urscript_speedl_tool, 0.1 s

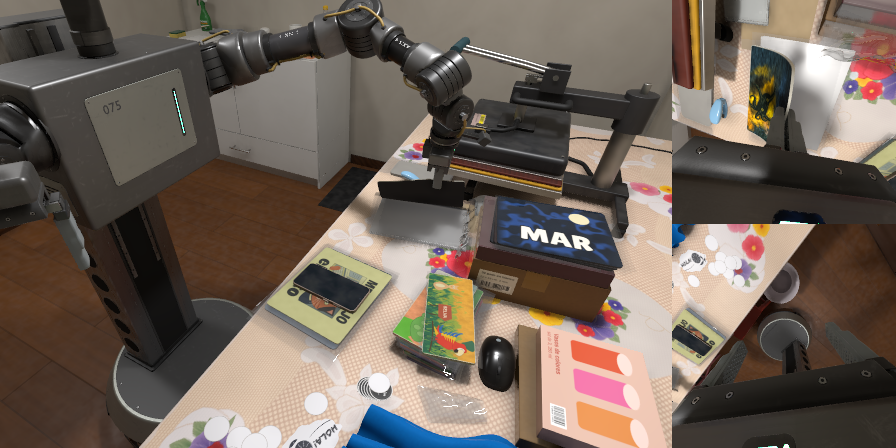R -355 308 317, 0 100 0, -89 0 -47, 110. L 256 499 842, 7 98 17, -37 18 -91, 3. Camera 627, 0 60 80, 100 0 0

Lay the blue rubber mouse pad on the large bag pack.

speedl(in_tool([0.000, 0.000, 0.000, 0.00, 0.00, 0.00]), a=5) # right
rq_move(0) # right
speedl(in_tool([-0.001, 0.116, 0.078, 0.04, 0.00, -0.13]), a=5) # left
rq_move(254) # left
